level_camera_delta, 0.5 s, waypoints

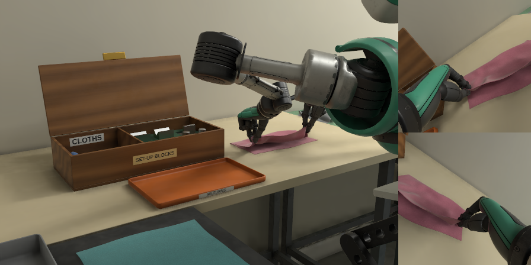R 355 390 1436, -23 96 17, -50 -27 82, 0, tips 15 41 126, 24 49 125, 8 51 126, -10 43 56, -22 42 51. L 164 390 1321, -5 96 28, 51 27 -82, 0, tips 15 -40 125, 24 -50 126, 8 -49 126, -10 -43 56, -22 -42 51. Base. Camera 434, 0 27 96, 100 1 0

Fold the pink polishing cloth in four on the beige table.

R507516488503500502500t502523492i497491496m497490495r500500500l501499500 L507516488502500502500t502481493i497509496m498508495r500500500l501500500 B500500500
